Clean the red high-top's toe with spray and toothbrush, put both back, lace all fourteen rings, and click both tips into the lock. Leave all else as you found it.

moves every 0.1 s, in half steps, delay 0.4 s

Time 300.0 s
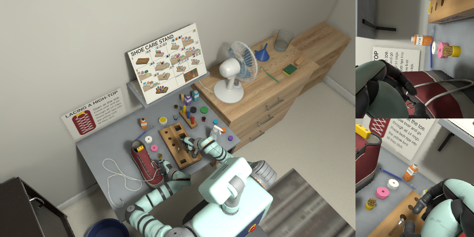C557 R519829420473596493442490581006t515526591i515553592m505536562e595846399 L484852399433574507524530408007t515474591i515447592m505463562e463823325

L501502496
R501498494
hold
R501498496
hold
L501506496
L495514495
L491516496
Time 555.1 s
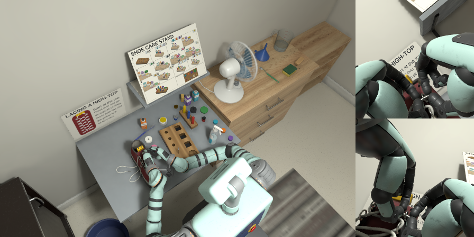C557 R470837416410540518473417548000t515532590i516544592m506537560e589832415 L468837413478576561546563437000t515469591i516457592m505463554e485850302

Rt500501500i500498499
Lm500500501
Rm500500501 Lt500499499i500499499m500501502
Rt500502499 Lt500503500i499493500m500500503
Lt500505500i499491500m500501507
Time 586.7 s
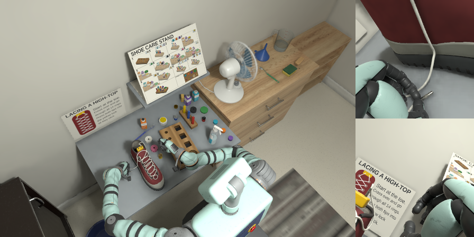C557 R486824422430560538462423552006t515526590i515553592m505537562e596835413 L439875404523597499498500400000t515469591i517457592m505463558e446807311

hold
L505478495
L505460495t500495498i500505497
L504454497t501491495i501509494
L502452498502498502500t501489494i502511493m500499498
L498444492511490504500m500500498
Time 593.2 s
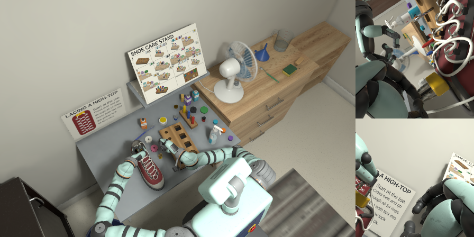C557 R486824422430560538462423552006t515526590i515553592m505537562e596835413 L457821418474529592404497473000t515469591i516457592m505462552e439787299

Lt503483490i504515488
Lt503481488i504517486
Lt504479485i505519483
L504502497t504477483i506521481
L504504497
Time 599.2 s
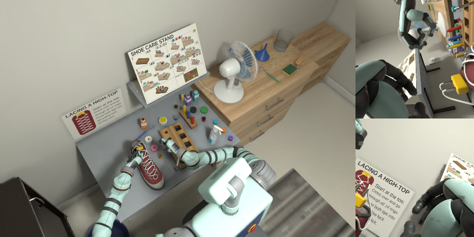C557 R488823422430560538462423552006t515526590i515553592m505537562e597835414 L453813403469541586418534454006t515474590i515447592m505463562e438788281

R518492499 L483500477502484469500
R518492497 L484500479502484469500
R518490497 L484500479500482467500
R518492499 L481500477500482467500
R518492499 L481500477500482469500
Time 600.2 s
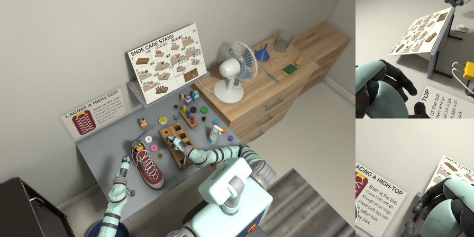C557 R497817422430560538462423552006t515526590i515553592m505537562e604834415 L442812391474560576470570435006t515474590i515447592m505463562e442798267

R518490499 L481502477500482467500e496498511
R518492499 L483500477500482467500e496496511
R518492497 L483500477500482469500
R518492497 L483502475500484469500
R518492499 L483502475500484469500
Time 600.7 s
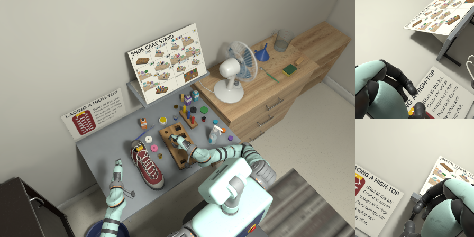C557 R501815423430560538462423552006t515526590i515553592m505537562e608833416 L436813386482567572503574433006t515474590i515447592m505463562e444801262

R518492499 L481502475500482469500
R514494497 L486500480499486476500
L496500489500492488500
hold
hold
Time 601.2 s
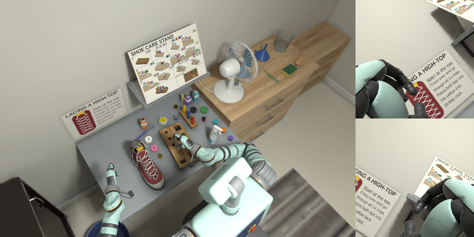C557 R505812423430560538462423552006t515526590i515553592m505537562e611832417 L431813380492571570536568436006t515474590i515447592m505463562e446799257

hold
hold
hold
L505502493
hold
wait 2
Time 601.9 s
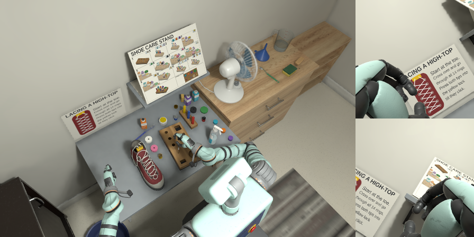C557 R506811423430560538462423552006t515526590i515553592m505537562e612832417 L429813378494572570544564438006t515474590i515447592m505463562e446798256

B499497500
B494487500
B489475500
B487471500
B490478500
R498504498
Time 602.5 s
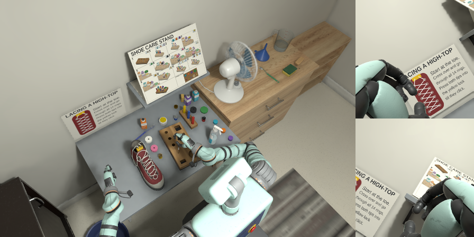C557 R506811423430561538462423552006t515526590i515553592m505537562e613832417 L430813378494571570544564438006t515474590i515447592m505463562e447798256

hold
hold
hold
hold
L512496500
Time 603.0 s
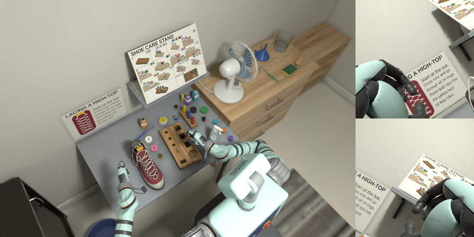C557 R522811427429560538464423553006t515526590i515553592m505537562e624832421 L445811383493572569543565437006t515474590i515447592m505463562e458798260

hold
hold
hold
hold
R504500497
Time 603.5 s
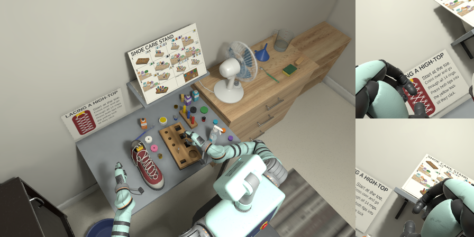C557 R519811427430560538463423552006t515526590i515553592m505537562e624832421 L442813382494572569544564437006t515474590i515447592m505463562e458799260

R502500498
hold
L501502494
hold
hold
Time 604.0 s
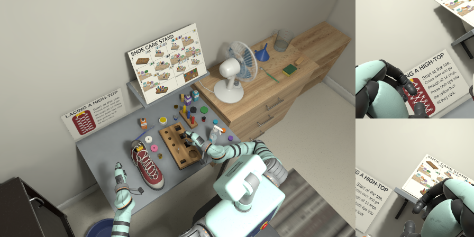C557 R519811426430560538463423552006t515526590i515553592m505537562e624832421 L442813382494572570544564438006t515474590i515447592m505463562e458799260

hold
hold
hold
hold
hold
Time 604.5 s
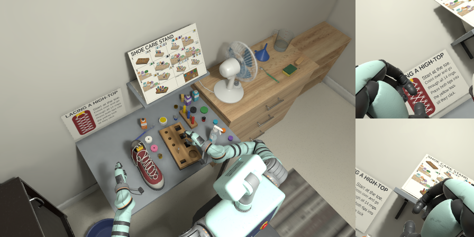C557 R519811427430560538463423552006t515526590i515553592m505537562e624831421 L442813382494572570544564438006t515474590i515447592m505463562e458799260

hold
hold
hold
hold
hold
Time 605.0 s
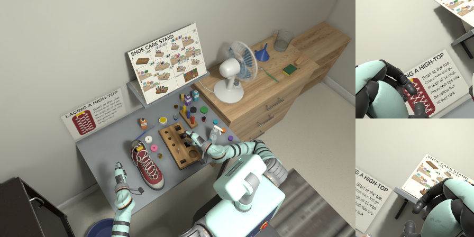C557 R519811427430560538463423552006t515526590i515553592m505537562e624831421 L442813382494572570544564438006t515474590i515447592m505463562e458799260

done
